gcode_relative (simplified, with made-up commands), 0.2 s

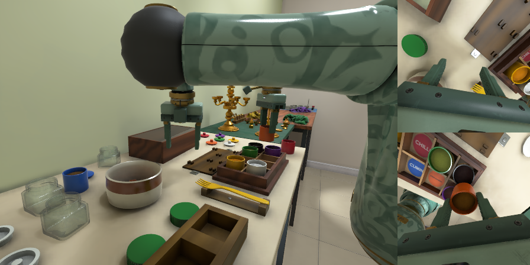R 439 -83 124, 0 -1 -100, 85 -53 0, 51. L 542 224 97, 6 -8 -100, -75 -66 1, 72. Base. Camera 104 594 265, 69 -69 -22, -70 -71 3

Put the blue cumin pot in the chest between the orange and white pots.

T1 G91 G1 X-24.4 Y37.2 Z-0.1 A0.0 B0.0 C0.0 S41.4
T2 G91 G1 X18.0 Y44.4 Z0.8 A-0.8 B-0.6 C5.1 S72.0
